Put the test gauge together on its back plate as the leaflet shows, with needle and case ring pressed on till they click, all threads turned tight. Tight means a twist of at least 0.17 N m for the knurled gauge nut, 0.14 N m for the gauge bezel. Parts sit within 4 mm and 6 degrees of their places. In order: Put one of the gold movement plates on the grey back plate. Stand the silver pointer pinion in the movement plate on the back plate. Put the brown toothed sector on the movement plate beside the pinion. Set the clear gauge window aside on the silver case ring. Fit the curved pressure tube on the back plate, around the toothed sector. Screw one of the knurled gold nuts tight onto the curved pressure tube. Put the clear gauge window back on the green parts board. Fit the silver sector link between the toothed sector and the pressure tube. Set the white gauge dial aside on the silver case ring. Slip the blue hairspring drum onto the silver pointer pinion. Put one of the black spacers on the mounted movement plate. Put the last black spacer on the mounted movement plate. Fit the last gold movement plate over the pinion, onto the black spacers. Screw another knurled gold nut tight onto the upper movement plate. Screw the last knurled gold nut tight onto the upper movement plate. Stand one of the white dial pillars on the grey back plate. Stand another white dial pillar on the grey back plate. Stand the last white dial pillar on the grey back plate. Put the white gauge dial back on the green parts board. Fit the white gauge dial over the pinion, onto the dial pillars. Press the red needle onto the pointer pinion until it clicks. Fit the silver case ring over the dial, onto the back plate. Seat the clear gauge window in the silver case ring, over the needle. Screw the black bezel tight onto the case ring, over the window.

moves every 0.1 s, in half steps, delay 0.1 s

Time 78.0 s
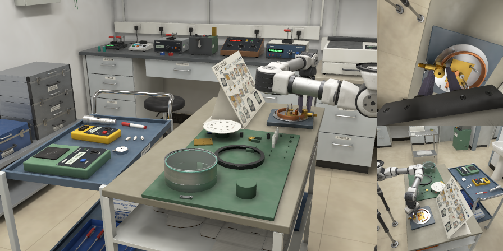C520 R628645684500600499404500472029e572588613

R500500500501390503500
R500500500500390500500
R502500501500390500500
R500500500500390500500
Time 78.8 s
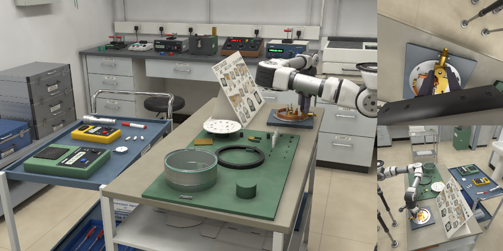C520 R628645684499600500529500404029e573583613

R500500500502390501500
R500500500502390501500
R500500500502390501500
R500500500500390500500e502492501
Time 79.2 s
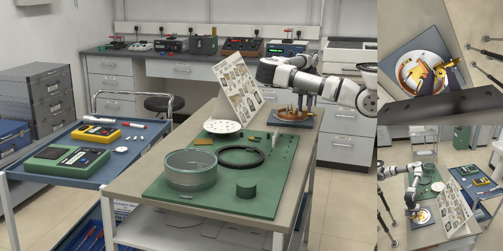C520 R628645684499600500588501453029e573580613

R500498500500390500500
R500498500502390501500
R500500500502392501500
R502500501500392500500
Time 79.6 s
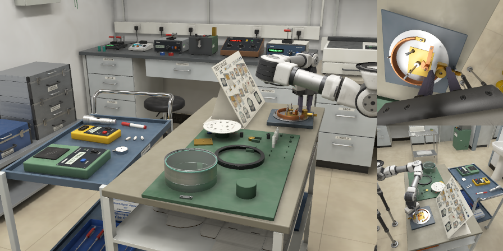C520 R628644684499600499596501529029e574578612

R500500500500390500500
R500500500502390501500
R501500498502390501500e503488499
R500500500500390500500
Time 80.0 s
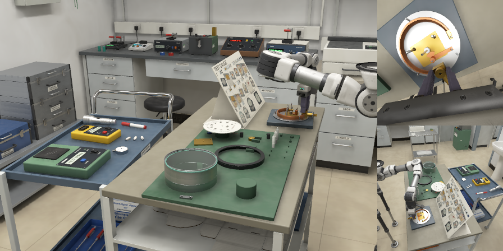C520 R628645684499600500547501588029e574574612

R502500501500390500500
R500500500500392500500
R500500500500418500500
R500500500500460500500
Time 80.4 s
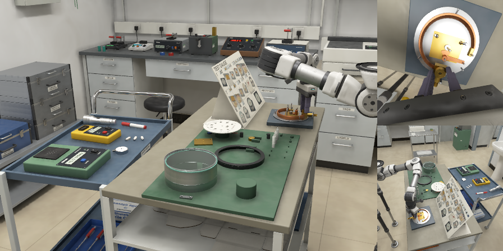C520 R628644684500600499471501596029e576570612

hold
R500500500500500500471
hold
hold
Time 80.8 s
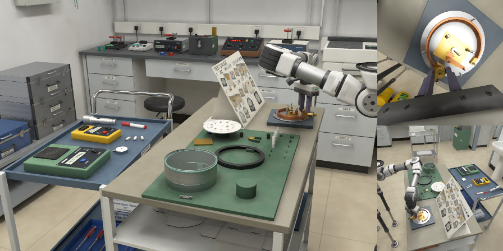C520 R628645684500600499455501589029e576569612

hold
hold
R500500500500528500500
R500500500500570500500
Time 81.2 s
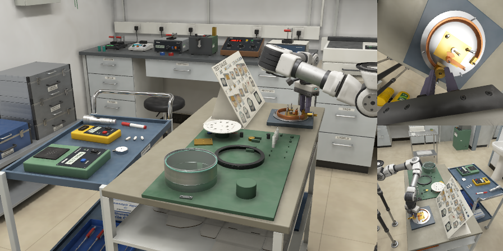C520 R628645684500600499455501589022e576569612

R500500500500600500500
R500500500500610500500
R500500500500612500500
R498500499500612500500
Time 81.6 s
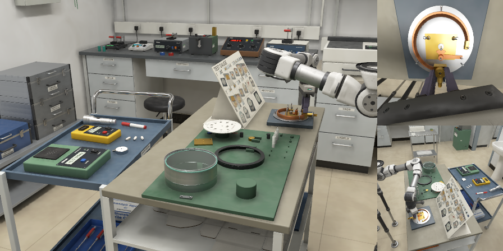C520 R628645684499600499515501599022e575572612

R498500499498612499500
R498500499498612499500
R498500499498612499500
R498500499500612500500
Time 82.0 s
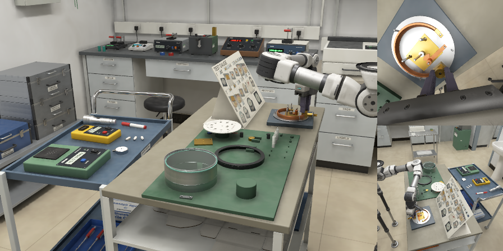C520 R628645684500600500581501558022e574576612

R498500499498610499500
R498500499498610499500
R498500499500612500500
R498500499500612500500e497520501
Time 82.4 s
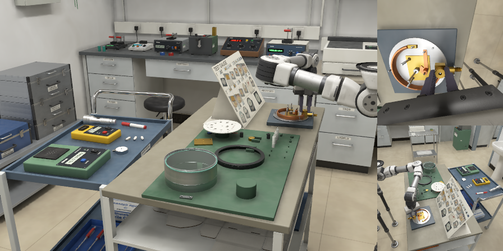C520 R628645684500600500600500492022e573579613

R496500498500612500500
R496500498498612499500
R496500498497612501500
R496500498499610502500
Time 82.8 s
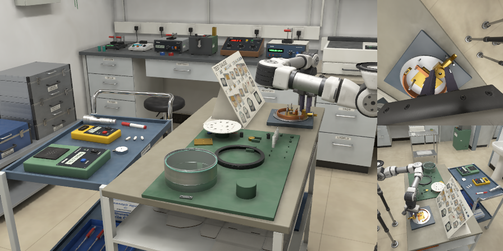C520 R628645684500600500556500417022e573583613

R496500500499610502500
R496500500497612501500
R496500500497612501500
R496500500500612500500
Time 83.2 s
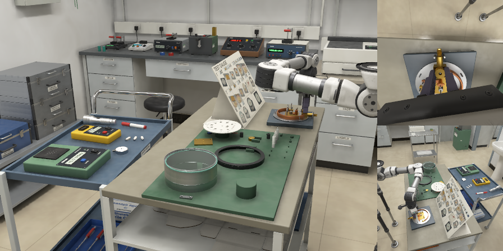C520 R628645684500600500479500402022e573585613

R496500500500610500500
R496500500499610502500
R496500500499612502500
R496502500499612502500
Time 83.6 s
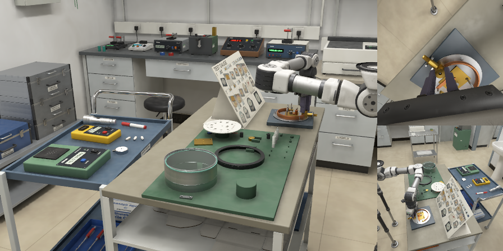C520 R628645684500600500416500446022e572587613

R497502501499612502500e498514499
R497502501499610502500
R497502501499584502500
R497502501499542502500
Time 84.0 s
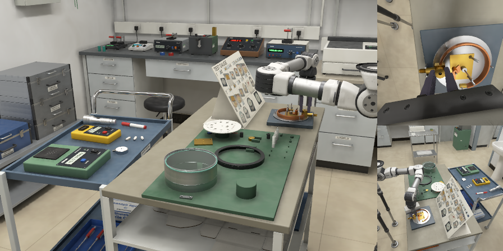C520 R628645684500600500403500523022e572589613

hold
hold
R497502501500498500510
R497502501500498500507
hold
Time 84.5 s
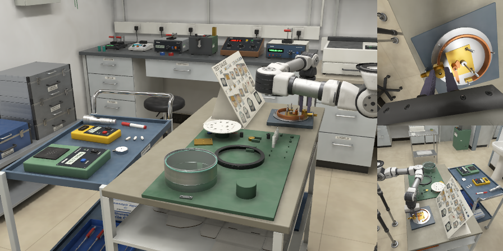C520 R628645684500600500409500541022e572589613

hold
hold
R500500500
hold
R500500500500472500500
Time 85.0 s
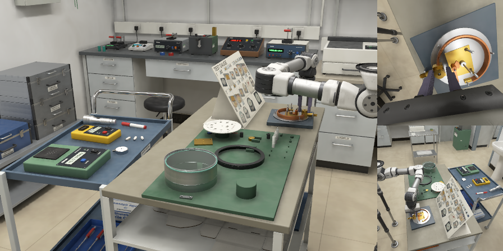C520 R628645684500600500409500540029e572589613

R500500500500430500500
R500500500500400500500
R500500500500392500500
R500500500500390500500
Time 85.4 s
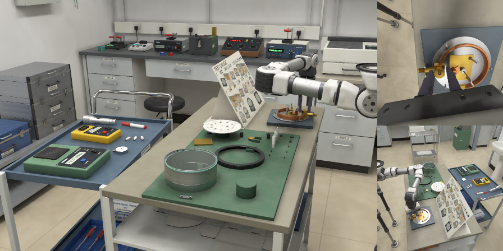C520 R628645684500600500400500500029e572588613

R500500500500390500500e500496500
R500500500500390500500
R500500500500390500500
R500500500502390501500
